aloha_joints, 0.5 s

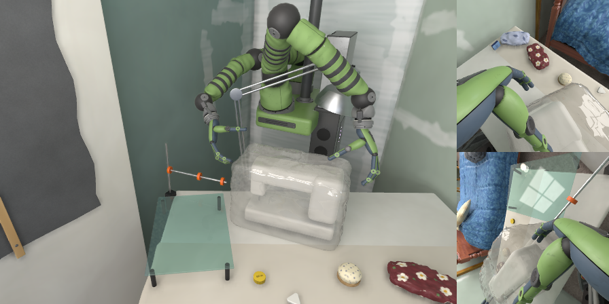R joints -67 98 10 38 40 60 30, 79 566 284, -98 4 -19, 18 60 -78, 118, tips 15 -28 141, 23 110 144, 6 110 144. L joints 115 32 -49 124 95 50 -41, -336 527 266, 42 35 -84, 90 -6 43, 118, tips 15 27 141, 23 -110 144, 6 -110 144. Torso joints 586. Camera -396 1509 806, 42 -78 -47, -88 -48 0
[2.007, 0.552, -0.852, 2.156, 1.650, 0.867, -0.719, 1.00, 0.015, 0.027, 0.141, 0.023, -0.110, 0.144, 0.006, -0.110, 0.144, -1.178, 1.716, 0.167, 0.656, 0.693, 1.047, 0.525, 1.00, 0.015, -0.028, 0.141, 0.023, 0.110, 0.144, 0.006, 0.110, 0.144, 0.586]

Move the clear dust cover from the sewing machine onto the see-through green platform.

[2.008, 0.550, -0.854, 2.157, 1.646, 0.868, -0.720, 1.00, 0.015, 0.027, 0.141, 0.023, -0.110, 0.144, 0.006, -0.110, 0.144, -1.175, 1.706, 0.168, 0.675, 0.694, 1.041, 0.520, 1.00, 0.015, -0.028, 0.141, 0.023, 0.110, 0.144, 0.006, 0.110, 0.144, 0.586]
